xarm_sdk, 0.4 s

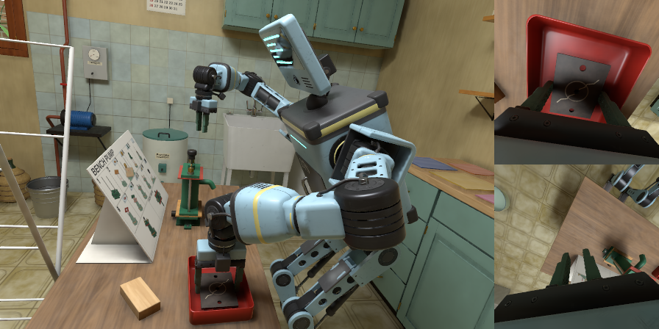R 491 -264 273, 0 0 -100, -67 74 0, 25. L 439 341 17, 0 0 -100, -100 -5 0, 85. Base. Camera 512 928 537, -18 -93 -32, -98 15 11
right.set_servo_cartesian([491.3, -263.6, 272.7, -179.9, 0.0, -138.1])
right.set_gripper_position(190)
left.set_servo_cartesian([439.3, 341.2, 17.3, 180.0, -0.1, -86.9])
left.set_gripper_position(660)
base.move(0.0, 0.0, 0.0)

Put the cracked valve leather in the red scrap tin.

right.set_servo_cartesian([491.4, -263.6, 272.8, -179.9, 0.0, -138.1])
left.set_servo_cartesian([439.3, 341.2, 16.3, 180.0, -0.1, -86.9])
left.set_gripper_position(775)
base.move(0.1, 0.1, 0.0)
